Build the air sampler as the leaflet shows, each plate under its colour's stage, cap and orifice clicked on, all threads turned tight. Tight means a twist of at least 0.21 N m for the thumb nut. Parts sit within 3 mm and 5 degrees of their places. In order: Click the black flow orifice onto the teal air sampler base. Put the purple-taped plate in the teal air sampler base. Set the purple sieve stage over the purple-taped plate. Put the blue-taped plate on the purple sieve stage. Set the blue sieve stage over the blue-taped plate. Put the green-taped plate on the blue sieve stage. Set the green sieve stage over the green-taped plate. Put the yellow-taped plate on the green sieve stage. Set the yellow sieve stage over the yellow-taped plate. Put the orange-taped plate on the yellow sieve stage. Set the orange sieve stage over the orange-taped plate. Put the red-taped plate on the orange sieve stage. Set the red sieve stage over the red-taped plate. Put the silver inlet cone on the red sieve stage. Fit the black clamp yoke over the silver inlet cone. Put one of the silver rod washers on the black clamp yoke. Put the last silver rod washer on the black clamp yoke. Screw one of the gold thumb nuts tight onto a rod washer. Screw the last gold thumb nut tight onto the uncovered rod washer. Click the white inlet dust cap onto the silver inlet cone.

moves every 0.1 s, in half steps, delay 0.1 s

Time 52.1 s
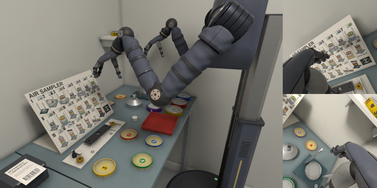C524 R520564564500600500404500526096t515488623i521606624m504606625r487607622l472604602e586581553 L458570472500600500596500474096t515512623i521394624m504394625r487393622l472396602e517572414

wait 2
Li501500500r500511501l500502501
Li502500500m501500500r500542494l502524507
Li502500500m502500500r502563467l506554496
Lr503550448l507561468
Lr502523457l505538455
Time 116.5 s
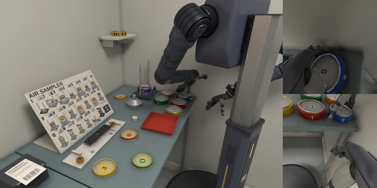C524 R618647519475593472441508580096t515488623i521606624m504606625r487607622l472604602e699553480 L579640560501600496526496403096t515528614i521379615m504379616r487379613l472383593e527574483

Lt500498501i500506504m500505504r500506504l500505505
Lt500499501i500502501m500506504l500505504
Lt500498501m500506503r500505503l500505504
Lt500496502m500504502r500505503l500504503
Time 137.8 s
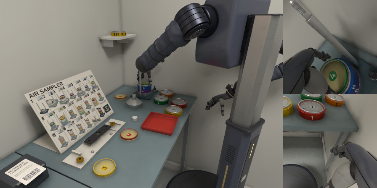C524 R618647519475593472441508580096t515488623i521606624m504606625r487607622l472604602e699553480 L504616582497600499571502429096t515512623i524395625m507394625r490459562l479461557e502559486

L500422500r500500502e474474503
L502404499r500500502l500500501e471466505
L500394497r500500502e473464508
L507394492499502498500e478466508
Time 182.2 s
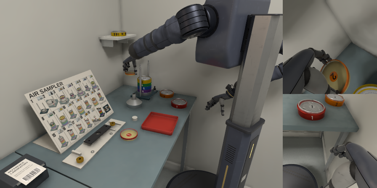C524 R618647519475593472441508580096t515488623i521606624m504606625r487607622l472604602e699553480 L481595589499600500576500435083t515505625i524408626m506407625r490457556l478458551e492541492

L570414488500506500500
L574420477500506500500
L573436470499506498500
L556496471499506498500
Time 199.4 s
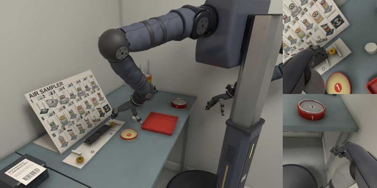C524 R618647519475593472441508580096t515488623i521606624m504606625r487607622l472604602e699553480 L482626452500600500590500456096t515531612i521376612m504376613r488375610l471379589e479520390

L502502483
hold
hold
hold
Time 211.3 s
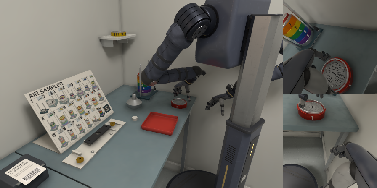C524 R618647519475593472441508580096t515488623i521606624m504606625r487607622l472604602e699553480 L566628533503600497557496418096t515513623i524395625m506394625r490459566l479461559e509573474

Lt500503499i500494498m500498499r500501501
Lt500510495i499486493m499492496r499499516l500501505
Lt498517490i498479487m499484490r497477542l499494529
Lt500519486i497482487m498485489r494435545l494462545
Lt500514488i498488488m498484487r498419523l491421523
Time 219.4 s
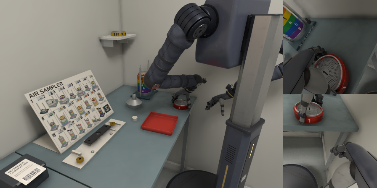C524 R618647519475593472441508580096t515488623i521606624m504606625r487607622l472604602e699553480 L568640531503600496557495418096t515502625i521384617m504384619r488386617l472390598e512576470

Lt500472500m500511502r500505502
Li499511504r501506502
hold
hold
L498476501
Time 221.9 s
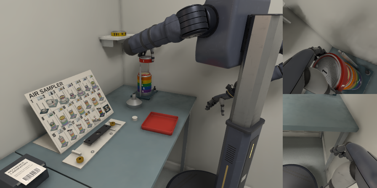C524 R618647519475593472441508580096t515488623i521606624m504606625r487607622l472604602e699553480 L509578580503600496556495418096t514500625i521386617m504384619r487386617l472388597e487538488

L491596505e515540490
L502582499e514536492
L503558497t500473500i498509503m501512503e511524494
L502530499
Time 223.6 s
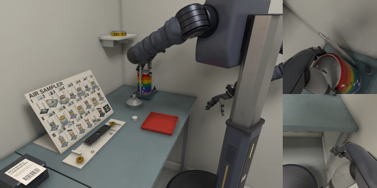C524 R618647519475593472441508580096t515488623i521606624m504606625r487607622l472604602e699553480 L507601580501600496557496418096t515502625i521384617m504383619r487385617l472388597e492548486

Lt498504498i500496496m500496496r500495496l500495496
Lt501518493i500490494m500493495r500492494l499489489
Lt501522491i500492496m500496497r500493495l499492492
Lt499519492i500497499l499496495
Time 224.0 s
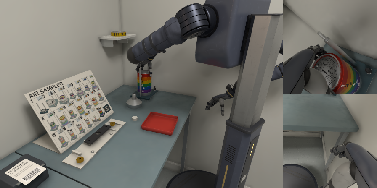C524 R618647519475593472441508580096t515488623i521606624m504606625r487607622l472604602e699553480 L507602580501600496557496418096t515513621i521377611m504377614r487378611l471381590e492548486

Lt498511494i500502502l500499499
L500496500t500506496i500502502
L499474498l500499499
L495452491t501502499m500499500
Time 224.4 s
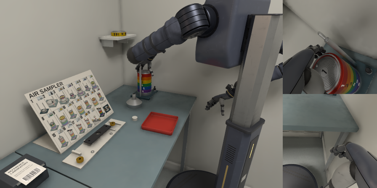C524 R618647519475593472441508580096t515488623i521606624m504606625r487607622l472604602e699553480 L507601580501600496557496418096t514529613i521376612m504376613r487376610l471379588e491547486

L483442463
L468444431503500500500e445482441
L459458410e439486418
L453476399e445490406
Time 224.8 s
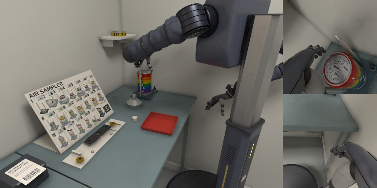C524 R618647519475593472441508580096t515488623i521606624m504606625r487607622l472604602e699553480 L503589571500600498557498418096t515530612i521376612m504375613r487376609l471379588e481544475

L454502401500498500500e455496403
L457526409
L466558422502500499500
L470580434
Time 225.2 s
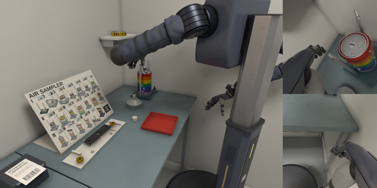C524 R618647519475593472441508580096t515488623i521606624m504606625r487607622l472604602e699553480 L493591550500600499557499418096t515531612i521376612m504375613r487376609l471379588e474545454

L472590440
L476586445501500502500
L481568457e503510456
L487546472e502504473
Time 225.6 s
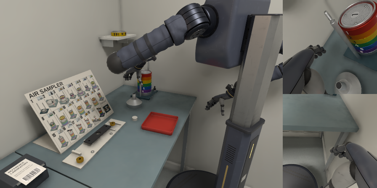C524 R618647519475593472441508580096t515488623i521606624m504606625r487607622l472604602e699553480 L487610538500600500557500418096t515531612i521376612m504375613r487376609l471379588e474549441

L493524485e500502487
hold
hold
hold
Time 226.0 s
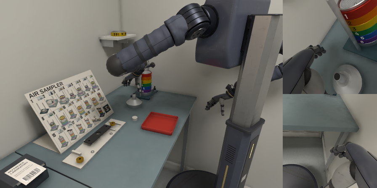C524 R618647519475593472441508580096t515488623i521606624m504606625r487607622l472604602e699553480 L486614535500600500557500418096t515531612i521376612m504375613r487376609l471379588e474549439

hold
Lt500498501i501502502m500501501r500501501
Lt501493505i502508507m501506505r500519506l500507507
Lt503488508i502514510m502512508r501564497l503540518
Lt500485509i502516510m502515510r502577471l507573501
Lt501488506m502513507r502557455l508571467
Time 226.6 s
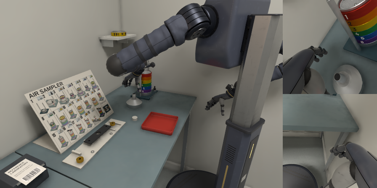C524 R618647519475593472441508580096t515488623i521606624m504606625r487607622l472604602e699553480 L486614535500600500557500418096t516522618i523386620m505384619r488422614l473405605e474549439

Li500505502r501521463l504539457
Lt499497501r501505481l501509470
Lr501501493l501500492
Lt499500500r501501497l501500498
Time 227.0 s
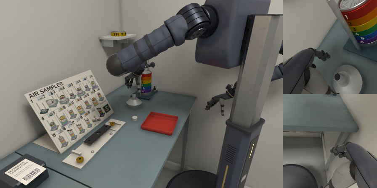C524 R618647519475593472441508580096t515488623i521606624m504606625r487607622l472604602e699553480 L486614535500600500557500418096t516512623i523394624m507394625r489460568l478462563e474549439

Ll501500498
Lr500500499l500499497
Lt500490501i500510501m500506500
Lt500483501i500517501m500513500
Lt500485501m500513501
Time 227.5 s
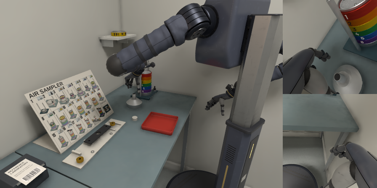C524 R618647519475593472441508580096t515488623i521606624m504606625r487607622l472604602e699553480 L486614535500600500557500418086t515503624i523404625m507400625r490460566l479461560e474549439

Lt500487500i500513500m500513500
Lt500486500i500513500m500512500
Lt500486500i500513500m500512500
Lt500489500i500506500m500512500
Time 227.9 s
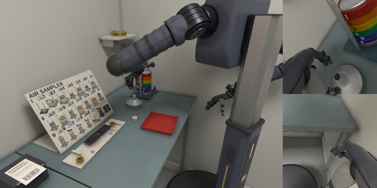C524 R618647519475593472441508580096t515488623i521606624m504606625r487607622l472604602e699553480 L486614535500600500557500418051t515485624i523421625m507417625r490460566l479461560e474549439

Lt500497500i500505500m500510500
Lt500498500m500505500
Li500501500m499500500
Lt500493499i500503500m500502499r500500498l500500499
Lt500498500i500501500m500502500r500500499l501500500
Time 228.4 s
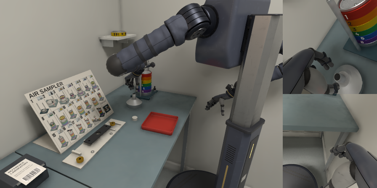C524 R618647519475593472441508580096t515488623i521606624m504606625r487607622l472604602e699553480 L486614535500600500557500418040t515480624i523426625m506425625r490460566l479461560e474549439

Lt500492499i500504500m500506499r500500498l500500499
Lt500503500i500499500m500500501r500500501l500500501
hold
hold
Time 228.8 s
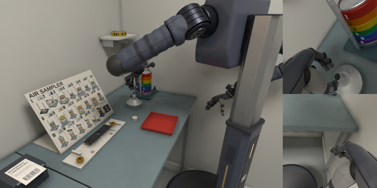C524 R618647519475593472441508580096t515488623i521606624m504606625r487607622l472604602e699553480 L486614535500600500557500418034t515477624i523428625m506428625r490460565l478461559e474549439

Lm500499500
hold
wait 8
L500504500
L500520500
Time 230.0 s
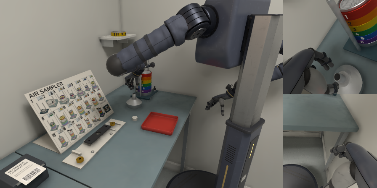C524 R618647519475593472441508580096t515488623i521606624m504606625r487607622l472604602e699553480 L486614535500600500557500418038t515480624i523426625m506427625r490460566l478461560e474549439

L500534500
L500536500
L500534500
L503530500
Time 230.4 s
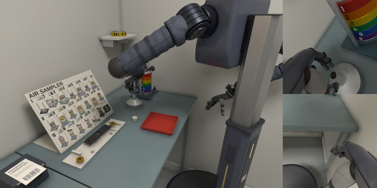C524 R618647519475593472441508580096t515488623i521606624m504606625r487607622l472604602e699553480 L486622535500600500557500418038t515480624i523426625m506426625r490460566l478461560e476552440

L502526499
L500516500
hold
L500500500
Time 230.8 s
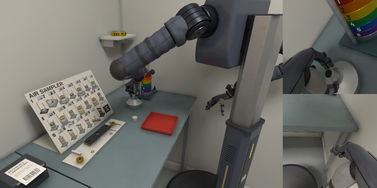C524 R618647519475593472441508580096t515488623i521606624m504606625r487607622l472604602e699553480 L486625535500600500557500418038t515480624i523426625m506426625r490460566l478461560e477554440

Lt500496500i500504500m500505500
hold
Li500504500m500505500
Lt500497500i500504500m500505500
Lt500497500i500504500m500505500
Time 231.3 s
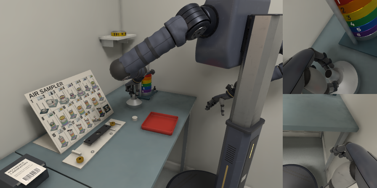C524 R618647519475593472441508580096t515488623i521606624m504606625r487607622l472604602e699553480 L486625535500600500557500418030t515476624i523431625m506432625r490460566l478461560e477554440

Li500504500m500505500
Lt500497500i500504500m500505500
Lt500497500i500504500m500501499
Lt499497500i500504500
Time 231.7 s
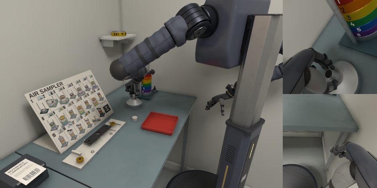C524 R618647519475593472441508580096t515488623i521606624m504606625r487607622l472604602e699553480 L486625535500600500557500418022t516473624i523436625m506437626r490460566l478461560e477554440

Lt499502500i500504500
Lt500498500i500501500m500502500
Lt501490498i500503499m500505499r500500498l501500498
Lt502484496i499505498m500507498r500500497
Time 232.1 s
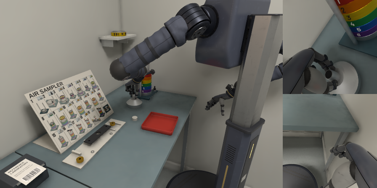C524 R618647519475593472441508580096t515488623i521606624m504606625r487607622l472604602e699553480 L486625535500600500557500418020t515472624i524438625m506437625r490460566l479461560e477554440

Lr500500497l501500497
Lt501488497i499506498m499507498r500500497
Lr500500497l501500497
Lr500500497
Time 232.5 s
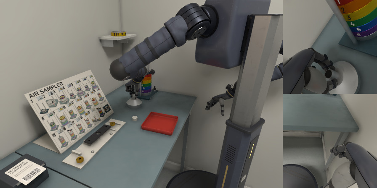C524 R618647519475593472441508580096t515488623i521606624m504606625r487607622l472604602e699553480 L486625535500600500557500418018t515471624i524438625m506438625r490460562l479461556e477554440

Lr500500497l500500498
Lr500500497l500500498
L500494500
L501472502r500499498l500499498
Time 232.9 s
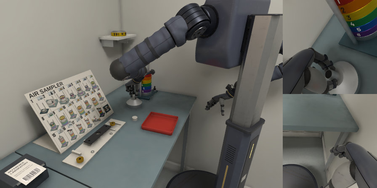C524 R618647519475593472441508580096t515488623i521606624m504606625r487607622l472604602e699553480 L486625535500600500557500418018t515471624i524438625m506438625r490460558l479461553e477554440

L501446504
L503418507t501486496m500507497e480466501
L504398512t501487497r499499499l500499499e478460508
L507388518t501486496i499506498m500508497e480460516
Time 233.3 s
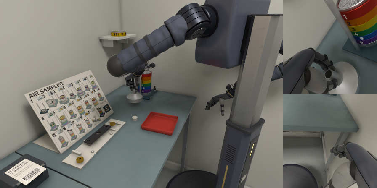C524 R618647519475593472441508580096t515488623i521606624m504606625r487607622l472604602e699553480 L486609537500600500557500418018t515471624i524438625m506438626r490459557l479459552e474548441

L509390524t501484495i499507498m500509496r500499499l500499499e482464525
L508390527t501483495i499508498r500498499e484464531
L511390527e485460535
L511390527
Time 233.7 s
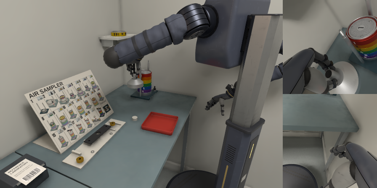C524 R618647519475593472441508580096t515488623i521606624m504606625r487607622l472604602e699553480 L488585542500600500557500418017t515471624i524439625m506438625r490457556l478458551e470540447

L510392525
L510392525
L513398533
L521422555
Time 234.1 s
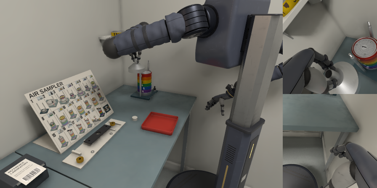C524 R618647519475593472441508580096t515488623i521606624m504606625r487607622l472604602e699553480 L491562548500600500557500418017t515471624i524439625m506438625r490457556l478458551e469532457

L530448579e520474589
L536474596e532482597
L539494602e542490597
L540512601e549498589
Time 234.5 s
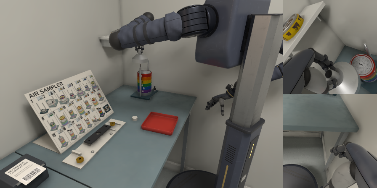C524 R618647519475593472441508580096t515488623i521606624m504606625r487607622l472604602e699553480 L498556567500600499557499418017t515471624i524439625m506438625r490457556l478458551e476528477

L534528591e549504574
L522560559e537522542
L510584528e522538511
L502580509e512540496
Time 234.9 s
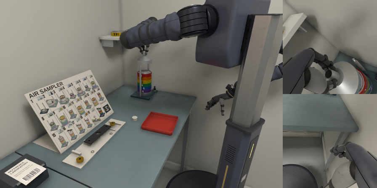C524 R618647519475593472441508580096t515488623i521606624m504606625r487607622l472604602e699553480 L504567581500600499557499418017t515471624i524439625m506438625r490457556l478458551e484531488

L500554500e505526493
L500526497
hold
hold
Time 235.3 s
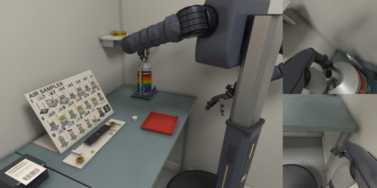C524 R618647519475593472441508580096t515488623i521606624m504606625r487607622l472604602e699553480 L504575581500600500557500418017t515471624i524439625m506438625r490457556l478458551e485535487

hold
L499510498503500500500
L499520498505500503500
L499520498
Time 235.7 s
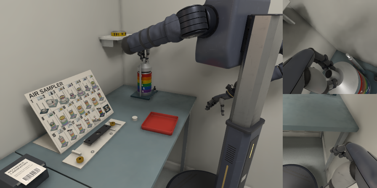C524 R618647519475593472441508580096t515488623i521606624m504606625r487607622l472604602e699553480 L504577581499600502557502418017t515471624i524439625m506438625r490457556l478458551e485536486

L500514500
L500512500
L502512499t501488497i499506498m500507497
Lt500496499i499502499m500503499
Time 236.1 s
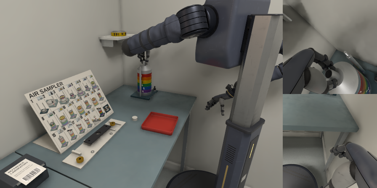C524 R618647519475593472441508580096t515488623i521606624m504606625r487607622l472604602e699553480 L504580581498600502557503418017t515471624i524439625m506438625r490457556l478458551e485538486

L500502500t500501500i500499500m500499500
L500502500t500502500i500498500m500498500
Lt500503500i500497500m500496500
Lt500504500i500496500m500496500
Lt500507500i500491500m500491500r500500503l501502502
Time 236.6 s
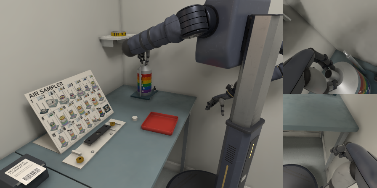C524 R618647519475593472441508580096t515488623i521606624m504606625r487607622l472604602e699553480 L504580581498600502557503418025t515475624i524435625m506434626r490457556l478458551e485538486

Lt500505500i500492500r500501504l501503503
Lr500502507l500502505
Lm500499500r500501504
Lr500499503l500500502
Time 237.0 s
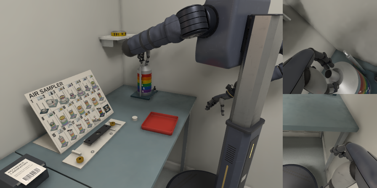C524 R618647519475593472441508580096t515488623i521606624m504606625r487607622l472604602e699553480 L504580581498600502557503418037t515480624i524427625m506427626r490459562l478461556e485538486

Lr500500502l501500502
hold
Lt500499500r500500502l500500502
Lr500500502l500500502
Lr500501501
Lr500501501e513526497
Le529554497
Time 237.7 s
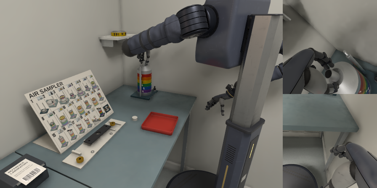C524 R618647519475593472441508580096t515488623i521606624m504606625r487607622l472604602e699553480 L504580581498600502557503418037t515479624i524427625m506427626r490459566l479461559e486540485

L502500499e539566497
L500500500e546564499
Le550560501
Le554556503
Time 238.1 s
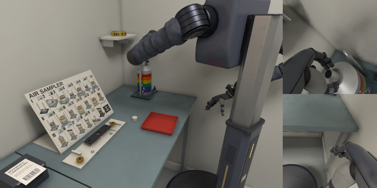C524 R618647519475593472441508580096t515488623i521606624m504606625r487607622l472604602e699553480 L504580581499600502557502418037t515479624i524427625m506427626r490460566l479461559e496554485

Le559552504
Le563546506
Le567542507
Le570536511
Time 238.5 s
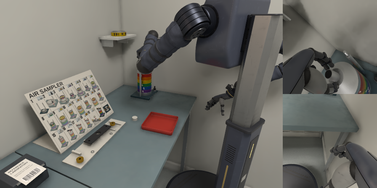C524 R618647519475593472441508580096t515488623i521606624m504606625r487607622l472604602e699553480 L504580581499600502557502418037t515479624i524427625m506427626r490460566l479461559e509564486

Le571530512
hold
Le518506503
hold
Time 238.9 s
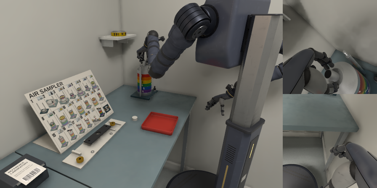C524 R618647519475593472441508580096t515488623i521606624m504606625r487607622l472604602e699553480 L504580581499600502557502418037t515479624i524427625m506427626r490460566l479461559e519568488

hold
hold
L499474498e477486503
L494452492500498500500t500504500i500496500m500496500e450472502
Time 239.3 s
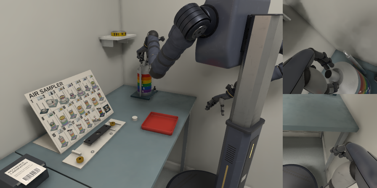C524 R618647519475593472441508580096t515488623i521606624m504606625r487607622l472604602e699553480 L504580581499600502557502418037t515479624i524427625m506427626r490460566l479461559e518567488

L469452468500496500500t500509500i500491500m500491500e424472482
L445470441499492498500e422484457
L431494424499490498500e441506439
L429518418499490498500e460522427
